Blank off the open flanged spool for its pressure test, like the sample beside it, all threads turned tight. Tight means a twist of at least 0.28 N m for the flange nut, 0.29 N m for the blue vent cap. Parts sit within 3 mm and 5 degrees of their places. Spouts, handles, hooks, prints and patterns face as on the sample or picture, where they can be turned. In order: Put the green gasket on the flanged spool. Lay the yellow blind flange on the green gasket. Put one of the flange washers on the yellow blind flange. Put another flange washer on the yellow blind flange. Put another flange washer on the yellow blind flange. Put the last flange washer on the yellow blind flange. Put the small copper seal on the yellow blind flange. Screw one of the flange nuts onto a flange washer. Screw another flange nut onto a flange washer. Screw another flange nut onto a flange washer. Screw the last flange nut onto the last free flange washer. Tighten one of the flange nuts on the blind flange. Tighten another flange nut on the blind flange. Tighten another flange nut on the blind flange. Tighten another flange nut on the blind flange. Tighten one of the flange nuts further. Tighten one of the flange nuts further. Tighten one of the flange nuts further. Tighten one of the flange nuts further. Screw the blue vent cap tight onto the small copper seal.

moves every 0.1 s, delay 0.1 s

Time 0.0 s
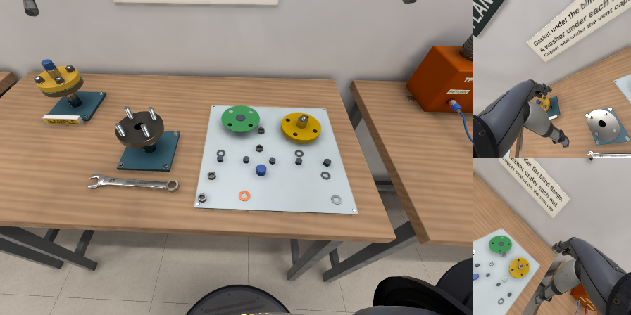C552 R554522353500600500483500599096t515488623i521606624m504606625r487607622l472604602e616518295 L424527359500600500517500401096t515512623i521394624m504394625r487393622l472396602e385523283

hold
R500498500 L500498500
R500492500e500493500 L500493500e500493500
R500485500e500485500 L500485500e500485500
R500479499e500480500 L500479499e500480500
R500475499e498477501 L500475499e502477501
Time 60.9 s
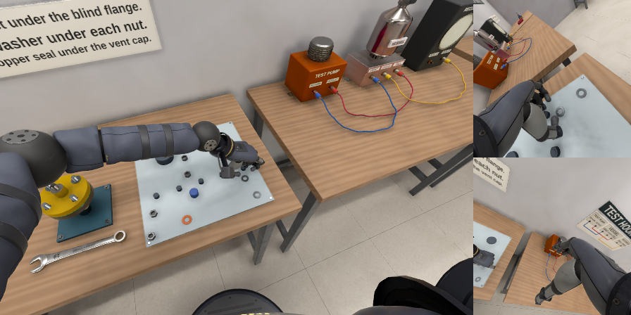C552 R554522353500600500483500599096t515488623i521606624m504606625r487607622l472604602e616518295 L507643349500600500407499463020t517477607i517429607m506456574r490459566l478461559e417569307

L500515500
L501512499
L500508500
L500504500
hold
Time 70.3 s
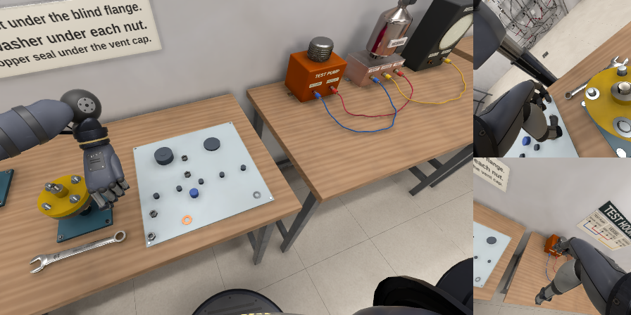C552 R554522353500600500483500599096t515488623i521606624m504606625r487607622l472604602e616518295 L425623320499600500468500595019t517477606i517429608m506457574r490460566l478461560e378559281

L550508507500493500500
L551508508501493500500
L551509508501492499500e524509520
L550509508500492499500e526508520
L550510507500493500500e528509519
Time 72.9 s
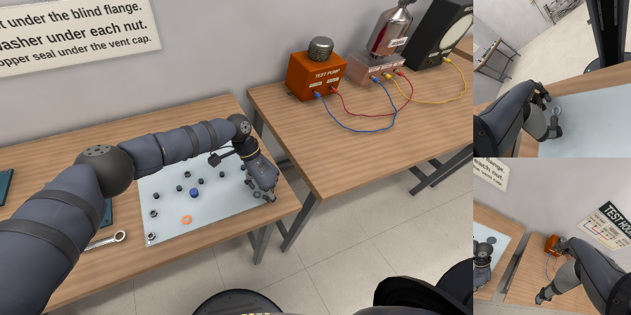C552 R554522353500600500483500599096t515488623i521606624m504606625r487607622l472604602e616518295 L517648334500600500429500570019t517477606i517429608m506457574r490460566l478460560e442579308

L500504500
hold
L500500500i499500500
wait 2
Lt501495501i501505500
hold
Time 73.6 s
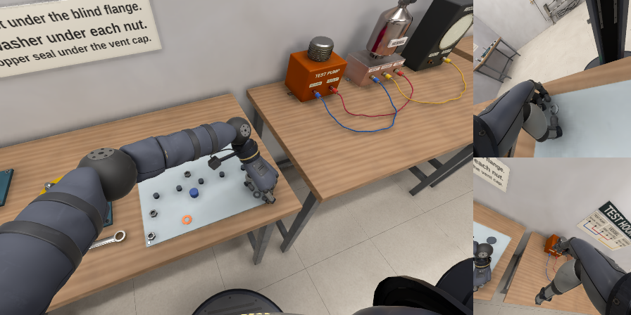C552 R554522353500600500483500599096t515488623i521606624m504606625r487607622l472604602e616518295 L516650334500600500429500570019t517477606i517429608m506457574r490460566l478460560e443580307

Li501505500
Lt500498500i500505500
Li500505500
Lt500499499i500505500
Lt500497500i501505500
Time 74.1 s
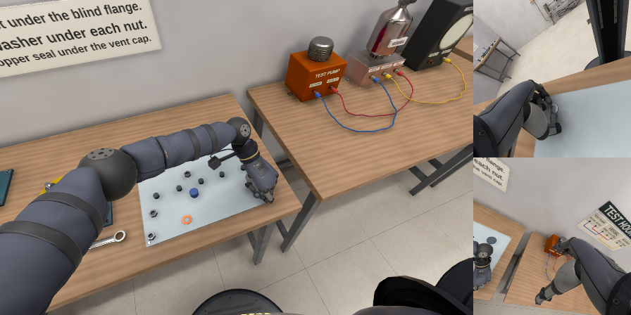C552 R554522353500600500483500599096t515488623i521606624m504606625r487607622l472604602e616518295 L516650334500600500429500570010t517471607i518437608m506457574r490460566l478460560e443580307

Lt500500499i500501499
Lt500497498i500503498m500500499r500500498l501500498
L500501500m500500497r500500497
Lt501496498i501505498l501500497
Lm500500497r500500497
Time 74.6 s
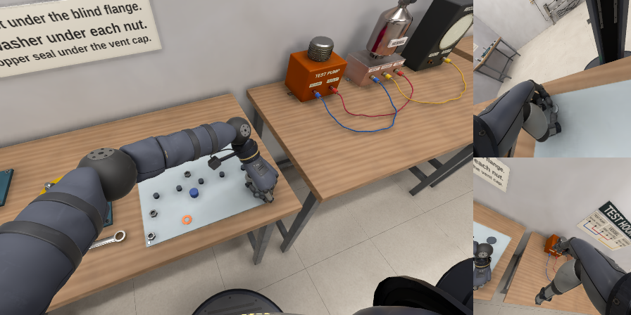C552 R554522353500600500483500599096t515488623i521606624m504606625r487607622l472604602e616518295 L516650334500600500429500570009t517471607i518438608m506457573r490460564l479460558e443580307

Lt500497498m500500497r500500497l500500498
Lm500500497r500500497l500500498
hold
L500499500m500500497r500499498l500499498
L500496500
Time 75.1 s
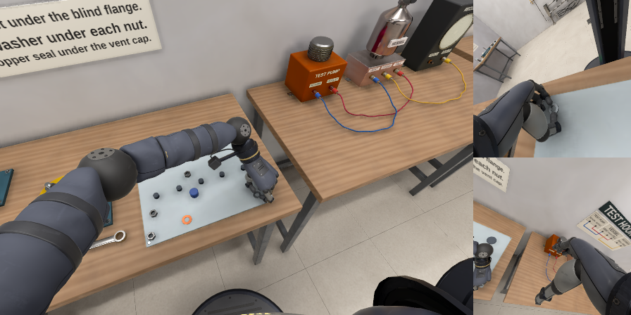C552 R554522353500600500483500599096t515488623i521606624m504606625r487607622l472604602e616518295 L517650334500600500429500570009t518471607i518437608m506457568r490460560l479460555e443580307

L495489499
L486480497m500499498r499499498l500499498
L474474495500501500500
L462472494500502500500
L455474492499502500500
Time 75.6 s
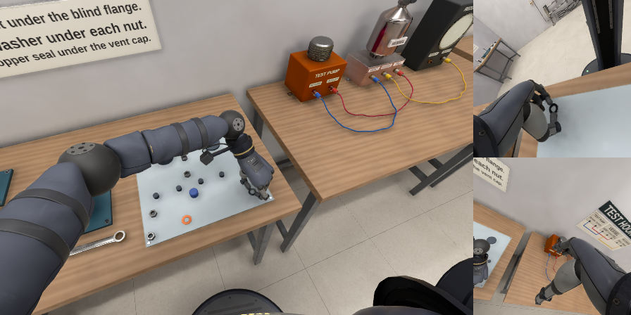C552 R554522353500600500483500599096t515488623i521606624m504606625r487607622l472604602e616518295 L510642333500600500429500571009t518470607i518437608m506456565r490459558l478459552e434577308

L453477492499502500500
L452479492500502500500
L452480492500502500500e458486487
L452482491499502500500e461486485
L451483491499503501500e463488482
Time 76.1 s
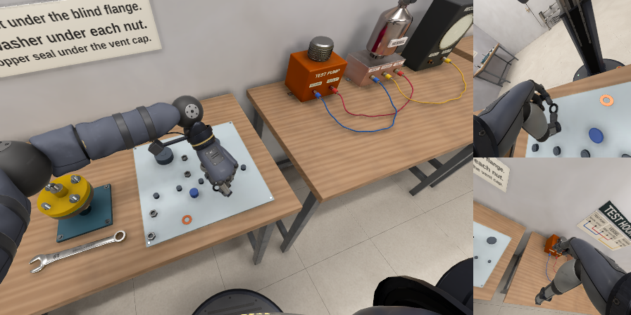C552 R554522353500600500483500599096t515488623i521606624m504606625r487607622l472604602e616518295 L485629329500600501432500573009t518470607i518437608m506455564r490459557l478459552e409570303

L450483491e465489480
L451484491499502500500e466489478
L451485491499502500500e469490477
L450486492500502501500e471489476
L450487492500502501500e473489475
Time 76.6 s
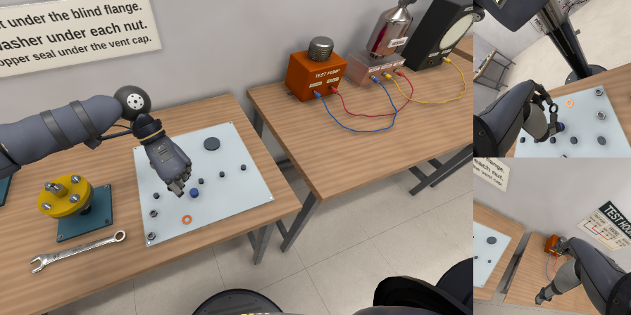C552 R554522353500600500483500599096t515488623i521606624m504606625r487607622l472604602e616518295 L457620324500600500435500576009t518470607i518437608m506455564r490459557l478459552e389564291

L450488491499503500500e476491475
L449488491e478492474
L449489491500502500500e480492474
L449490491500502501500e482492474
L449491491500502501500e485493476
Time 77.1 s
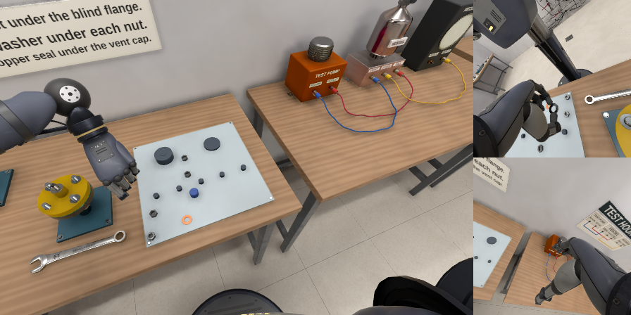C552 R554522353500600500483500599096t515488623i521606624m504606625r487607622l472604602e616518295 L429613319501600500438500579009t518470607i518437608m506455564r490459557l478459552e375559276

L449493491499502501500e487494477
L449496491499503500500e489494479
L449500491
L450504491500502501500
L458510493500502501500
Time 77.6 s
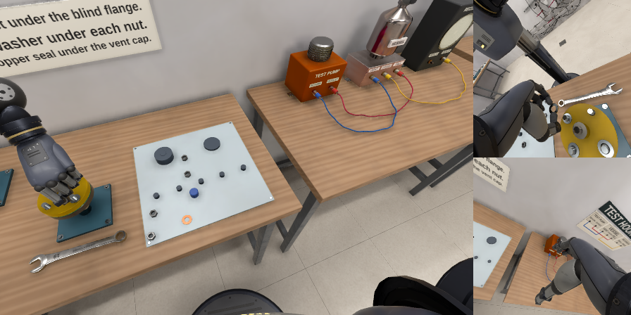C552 R554522353500600500483500599096t515488623i521606624m504606625r487607622l472604602e616518295 L400610314501600500442501581009t518470607i518437608m506455564r490459557l478459552e367556263

L472518495500502501500
L486517497
L496508499
hold
hold
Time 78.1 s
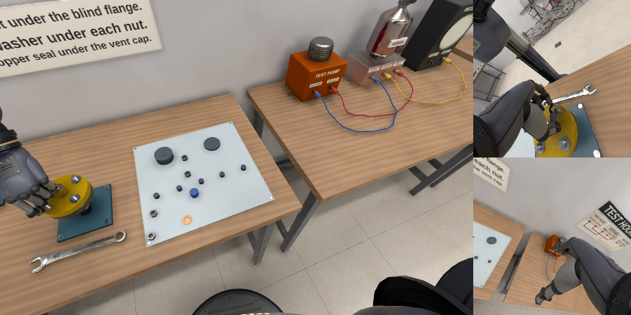C552 R554522353500600500483500599096t515488623i521606624m504606625r487607622l472604602e616518295 L387617311500600500444500583009t518470607i518437608m506455564r490459557l478459552e366557259

hold
L499502501
L499505502
L500506501
L500505500
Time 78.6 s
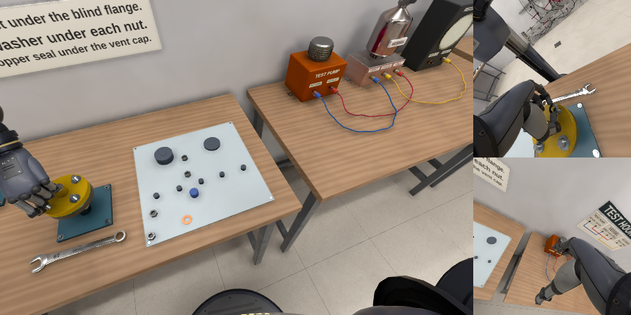C552 R554522353500600500483500599096t515488623i521606624m504606625r487607622l472604602e616518295 L387618312500600500444500583009t518470607i518437608m506455564r490459557l478459552e366558259

L500505500
L500506499
L500507499
L500507500
L500505500
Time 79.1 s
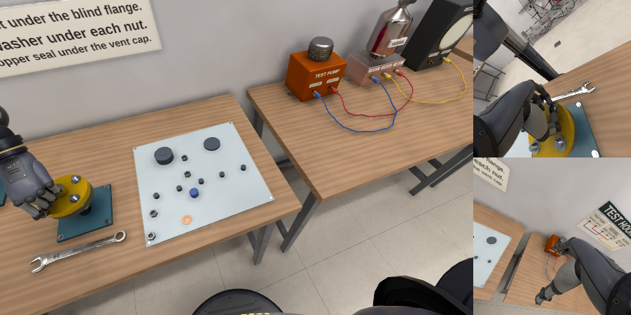C552 R554522353500600500483500599096t515488623i521606624m504606625r487607622l472604602e616518295 L387621312500600500444500583009t518470607i518437608m506455564r490459557l478459552e367559259

L500503500
hold
hold
hold
Lt500499499i501503498
Lt501500500i500501500
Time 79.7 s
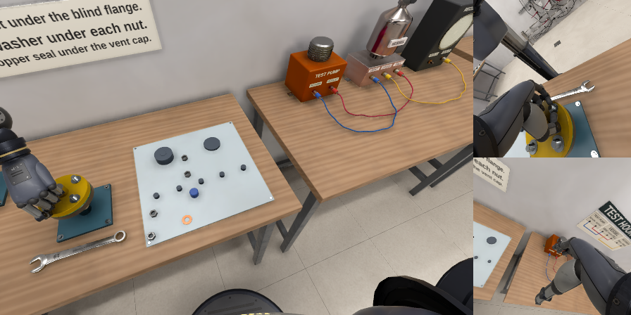C552 R554522353500600500483500599096t515488623i521606624m504606625r487607622l472604602e616518295 L387623312500600500444500583009t518470607i518437608m506455564r490459557l478459552e367559260

Lt500502500i500498500
Lt499503500i499497500
Lt499505501i499494500m500500501r500500501l500500501
Lt499508500i499491499m500501505r500500502l500500503
Lm500501507r500501506l501502505
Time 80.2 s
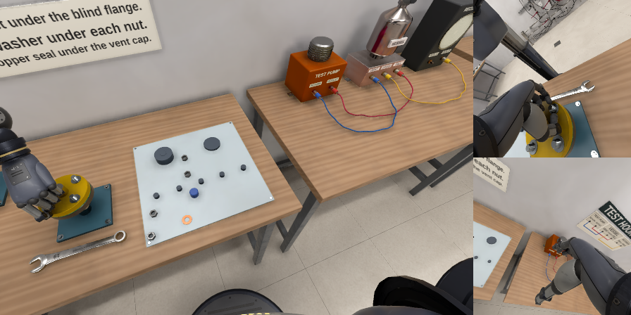C552 R554522353500600500483500599096t515488623i521606624m504606625r487607622l472604602e616518295 L387623312500600500444500583014t517474607i517434608m506455564r490459557l478459552e367559260

Lt500503499m500501507l500501503
Lm500500505r500500504
Lt499500500r500500502l500500502
Lr500500502
L500499500m500500501r500500502
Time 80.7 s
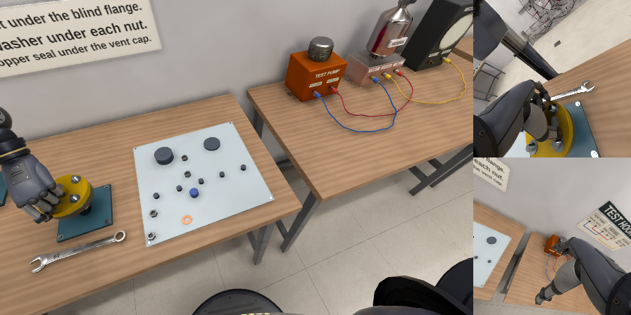C552 R554522353500600500483500599096t515488623i521606624m504606625r487607622l472604602e616518295 L387623312500600500444500583022t517479606i517427607m506457573r490460564l478460557e367559260

L500497500l501500501
L500494500
L504486500
L509474500l500501501e499490501
L521473501e500489503
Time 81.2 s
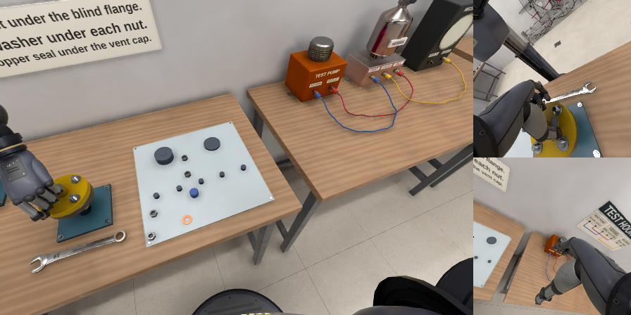C552 R554522353500600500483500599096t515488623i521606624m504606625r487607622l472604602e616518295 L388618312500600500444500583022t516479606i517427608m506457574r490460566l479460559e367558259

L536482501e502494507
L547494502
L549505502
L548513502
L547517501
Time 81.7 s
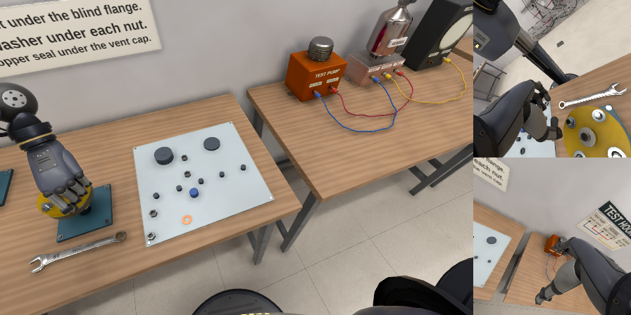C552 R554522353500600500483500599096t515488623i521606624m504606625r487607622l472604602e616518295 L409613313499600500444500583022t516479606i517427607m506457574r490460566l478461559e368557264

L546519501e512509521
L546520502e514510522
L545521502e516511523
L544523501500501499500
L544524501
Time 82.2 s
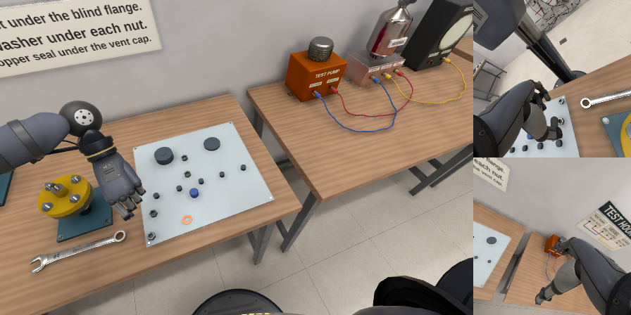C552 R554522353500600500483500599096t515488623i521606624m504606625r487607622l472604602e616518295 L435625313499600500444500583022t516479606i517427607m506457574r490460566l478461559e375562276

L543525501
L542525501
L541525502
L537522501e524513518
L530518501
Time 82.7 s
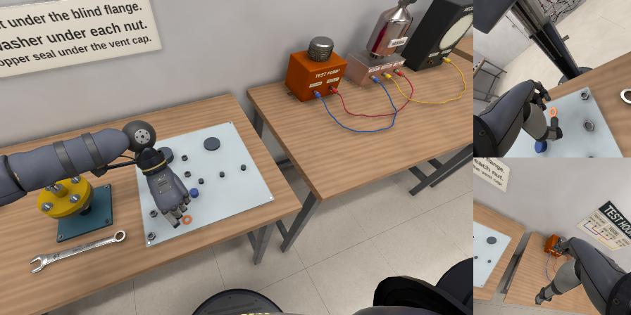C552 R554522353500600500483500599096t515488623i521606624m504606625r487607622l472604602e616518295 L459638314500600499445500583022t516479606i517427607m506457574r490460566l478461559e388573288

L519512500
L507505500
hold
hold
hold
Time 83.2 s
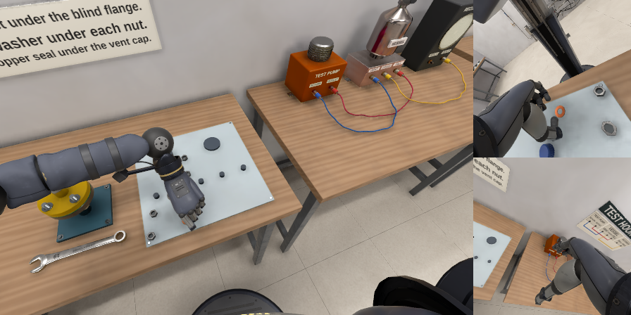C552 R554522353500600500483500599096t515488623i521606624m504606625r487607622l472604602e616518295 L465643314500600500445500583022t516479606i517427607m506457574r490460566l478461559e395576292

L501508499
L501516499
L500516499
L499512500
L500508500
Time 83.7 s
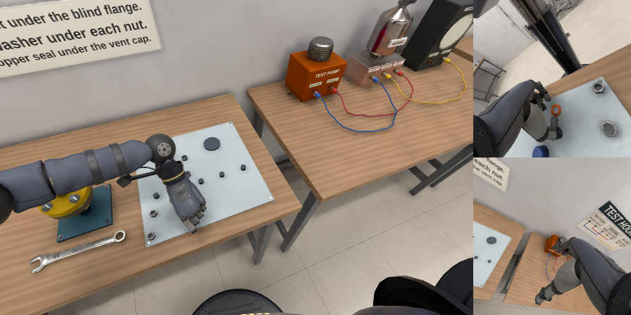C552 R554522353500600500483500599096t515488623i521606624m504606625r487607622l472604602e616518295 L466648314500600500445500583022t516479606i517427607m506457574r490460566l478461559e396579291

L500504500
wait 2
L500500500
hold
Lt501496500i500504500
Lt501495500i500505500
hold
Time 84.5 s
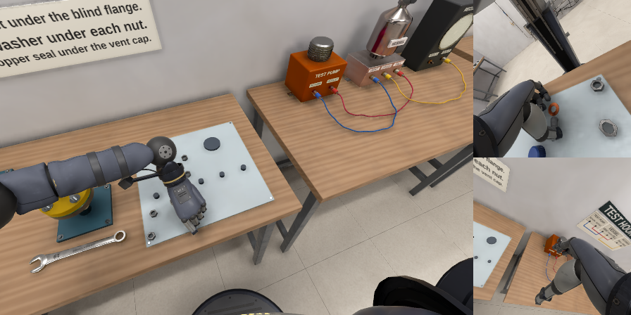C552 R554522353500600500483500599096t515488623i521606624m504606625r487607622l472604602e616518295 L466650314500600500445500583021t516478606i517427607m506457574r490460566l478461559e396580291

Li500505500
Lt500499500i500505500
Lt500499500
Lt500498500i500505500
Lt500497500i500505500
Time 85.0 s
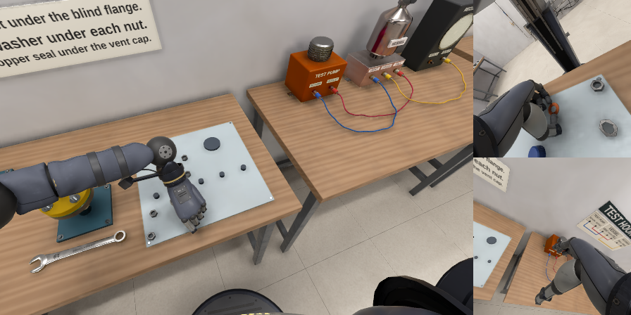C552 R554522353500600500483500599096t515488623i521606624m504606625r487607622l472604602e616518295 L466650314500600500445500583012t517473607i518435608m506457574r490460566l478461559e396580291

Lt500500499i500501499
Lt500497498i500503498m500500498r500500498l501500499
Lt501496498i501503498m500500497r500500497l501500497
Li501505498m500500497
Lm500500497r500500497l501500497
Lm500500497r500500497
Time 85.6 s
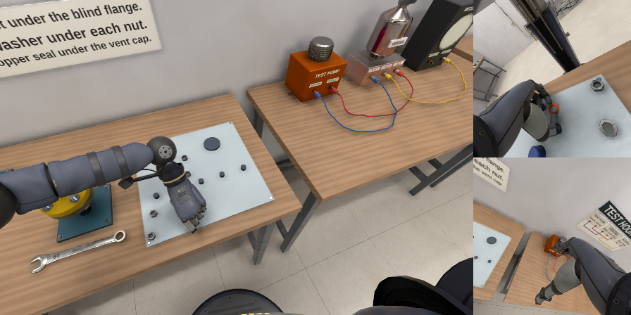C552 R554522353500600500483500599096t515488623i521606624m504606625r487607622l472604602e616518295 L466650314500600500445500583011t518473607i518435608m507457571r490460563l479461557e396580291

Lm500500497l500500498
Lt499497498m500500497r500500497l500499498
L500497500
L498493500m500500497r500499498l500499498
L488486501
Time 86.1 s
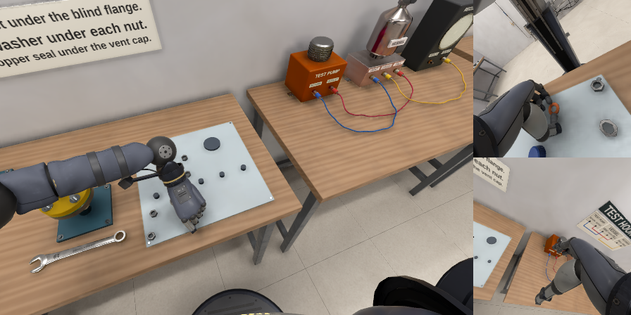C552 R554522353500600500483500599096t515488623i521606624m504606625r487607622l472604602e616518295 L466650314500600500445500583011t518472607i518435608m507457567r490460559l479460554e396580291

L476480502e482484492
L465475503m500499499r500499499l500499499
L458472504
L454472504
L454474504
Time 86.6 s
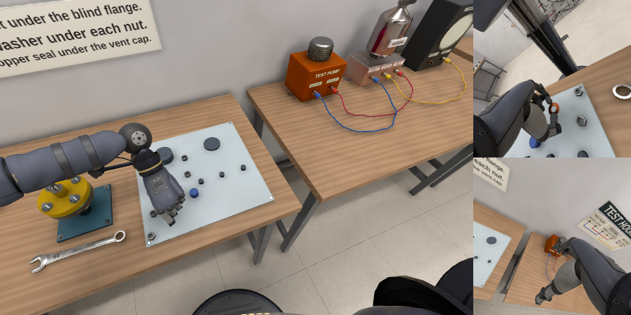C552 R554522353500600500483500599096t515488623i521606624m504606625r487607622l472604602e616518295 L451638316500600500445500583012t517472607i518435608m507456564r490458558l478459552e386572286

L454474504e480481482
L454475504e482482482
L454475504e485485483
L453475505e487485484
L453476505e489485486
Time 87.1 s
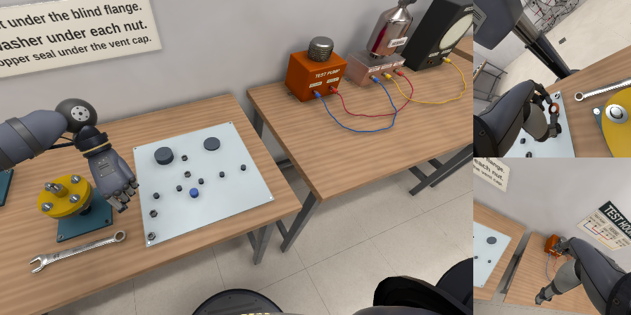C552 R554522353500600500483500599096t515488623i521606624m504606625r487607622l472604602e616518295 L425624318500600500445500583012t517472607i518435608m507456564r490458558l478459552e375562275

L453478504
L452480505
L453482505
L461490503
L472498502
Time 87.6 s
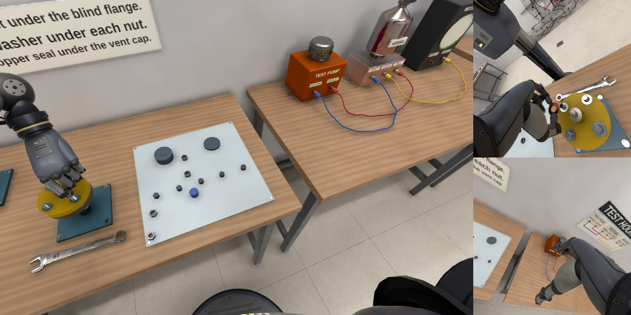C552 R554522353500600500483500599096t515488623i521606624m504606625r487607622l472604602e616518295 L399611321501600500445501583012t517472607i518435608m507456564r490458558l478459552e370556269

L486501502
L496501501
hold
hold
L500503500
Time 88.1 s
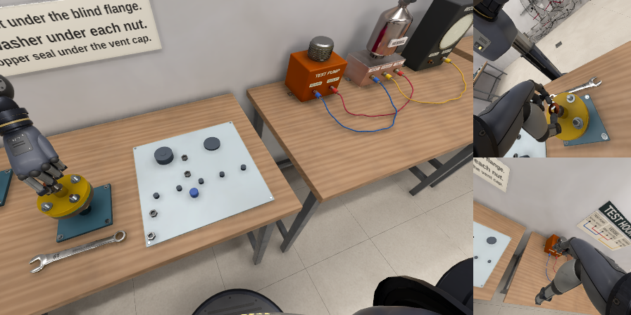C552 R554522353500600500483500599096t515488623i521606624m504606625r487607622l472604602e616518295 L391611321500600500445500583012t517472607i518435608m507456564r490458558l478459552e370556268

L499505500
L499505500
L500505500
L501506500
L501506500
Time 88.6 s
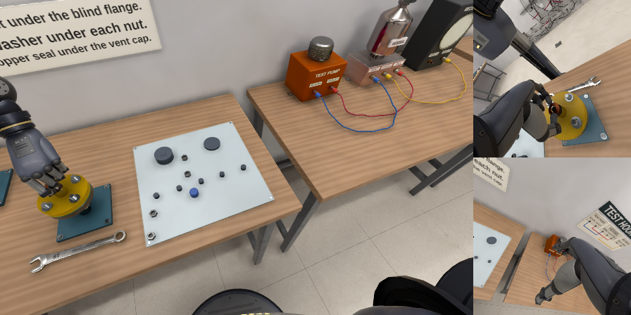C552 R554522353500600500483500599096t515488623i521606624m504606625r487607622l472604602e616518295 L391613321500600500445500583012t517472607i518435608m507456564r490458558l478459552e370557268

L500505500
L500505500
L500504500e500497500
L500502500
hold
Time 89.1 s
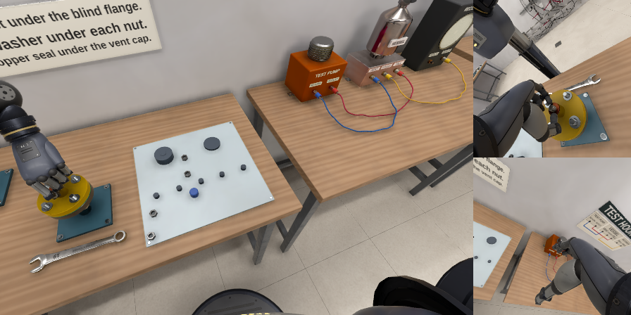C552 R554522353500600500483500599096t515488623i521606624m504606625r487607622l472604602e616518295 L391616321500600500445500583012t517472607i518435608m507456564r490458558l478459552e371557269

hold
Lt500499500i501503499
Lt500499500i500501500
Lt500502500i500498500
Lt499503500i499497500
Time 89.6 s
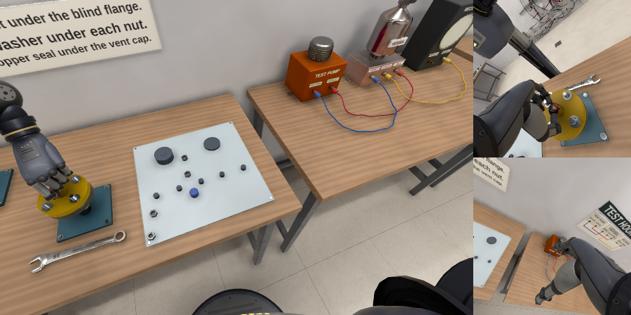C552 R554522353500600500483500599096t515488623i521606624m504606625r487607622l472604602e616518295 L391617321500600500445500583012t517472607i518435608m507456564r490458558l478459552e371557269

Lt499505500i499494500
Lt499506500i499493499m500501505r500502503l501502502
Lm500500506r500503504l501502503
Lm500500506r500501506l500501505
Lm500500505l500501504
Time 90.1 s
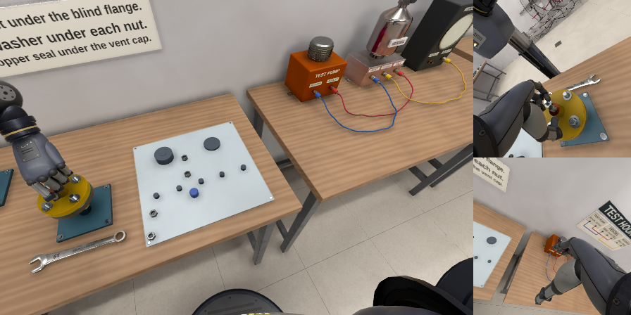C552 R554522353500600500483500599096t515488623i521606624m504606625r487607622l472604602e616518295 L391617321500600500445500583023t516480607i517427607m507456569r490461561l479461554e371557269

Lt500500499r500499503l500500503
Lm500500503r500500502
Lr500500502l500500502
L500498500
L500494500
L500493499
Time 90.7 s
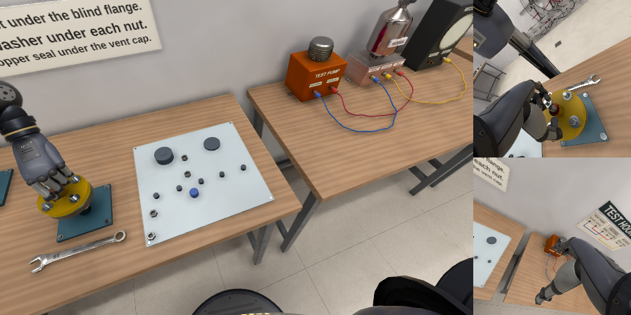C552 R554522353500600500483500599096t515488623i521606624m504606625r487607622l472604602e616518295 L391616321500600500445500583023t516480606i517427607m507456574r490460566l478461559e371557269

L500496499
L500498500
hold
hold
hold
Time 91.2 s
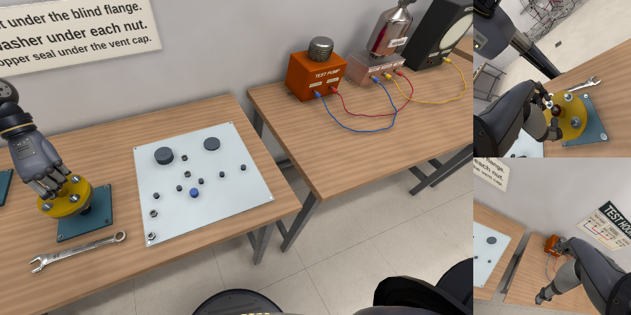C552 R554522353500600500483500599096t515488623i521606624m504606625r487607622l472604602e616518295 L391614321500600500445500583023t516480606i517427607m507456574r490460566l478461559e370556269

Lt500500501i499499502
Lt501504509i498493511
Lt502515516i498481516
Lt500526516i499474513
Lt499526508i501480506
Li501490501
Lt498508499i501495499
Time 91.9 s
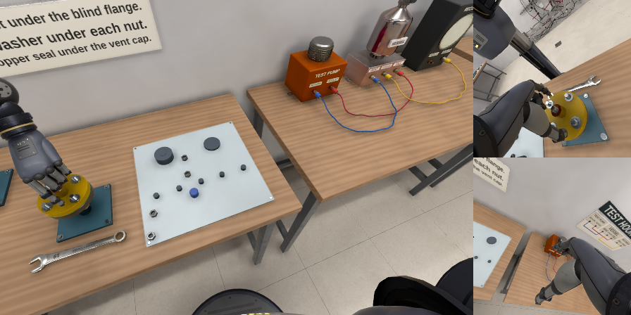C552 R554522353500600500483500599096t515488623i521606624m504606625r487607622l472604602e616518295 L391614321500600500445500583061t517504624i514399625m507456574r490460566l478461559e370556269

hold
hold
hold
L507492503500496500500t500488501i500508501
L516486507500491500500t500484501i500511501
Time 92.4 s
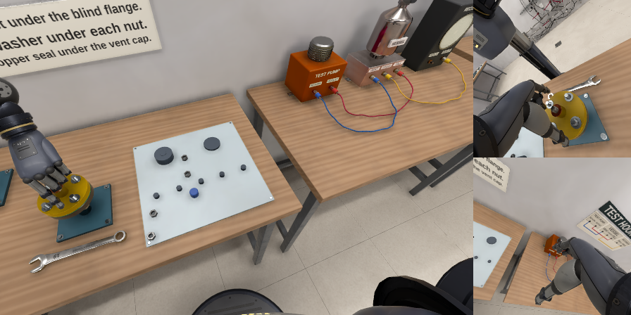C552 R554522353500600500483500599096t515488623i521606624m504606625r487607622l472604602e616518295 L391614321500600500444500583071t515511623i515395624m507456574r490460566l478461559e370556269

L524490511500487500500t500486501i500512501
L530498513500484500500t500488500i500513500
L533503514500482500500t500487500i500514500
L533506515500482500500t500487500i500513500
L532508514500482500500t500489500i500513500e504502506
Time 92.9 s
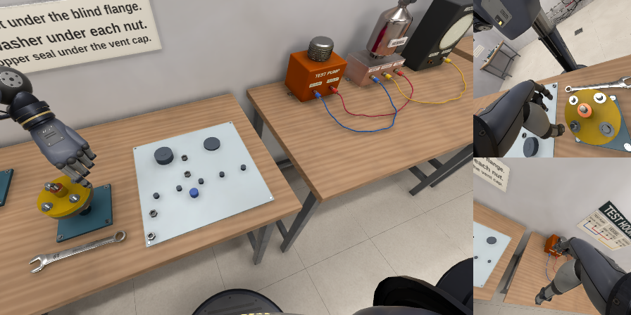C552 R554522353500600500483500599096t515488623i521606624m504606625r487607622l472604602e616518295 L406611328500600500423500564037t515488625i515417625m507456574r490460566l478461559e372557272

L532509514501482500500t500491500i500512500
L532510514501483499500t500491500i500510500
L531511513500483499500t500497499i500505499
L531512514500482500500t501482495i502519495m500500497r500499498l501500498
L531513514501482500500t500498500i500502500m499500500r499500500l501500500
